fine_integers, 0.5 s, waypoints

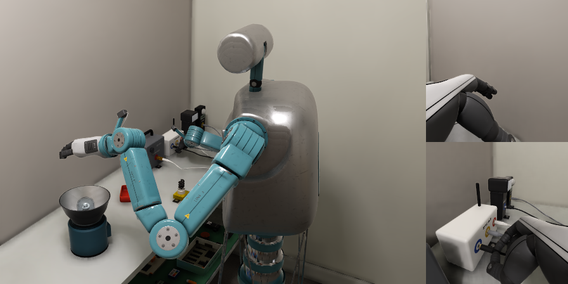R 454 -442 30, 62 -14 -77, -23 -97 0, 0, tips 18 38 106, 19 53 108, 7 44 63. L 547 212 314, 45 -70 -55, -84 -54 -1, 96, tips 15 12 123, 21 -106 124, 4 -106 125. Base. Camera -64 1269 878, 19 -89 -41, -97 -22 4
45380,-44205,3043,28651,-3299,10369,0,1781,3768,10575,1900,5283,10753,682,4408,6313,54668,21150,31372,21228,-11682,11549,9600,1516,1195,12311,2121,-10563,12425,405,-10616,12530,0,0,0

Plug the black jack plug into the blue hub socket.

46684,-44258,3425,28596,-3431,10391,81,1969,5404,9531,2300,3602,9638,683,4458,6284,54636,21171,31318,21224,-11685,11560,9600,1513,1192,12311,2123,-10561,12426,405,-10614,12531,-8,0,-3
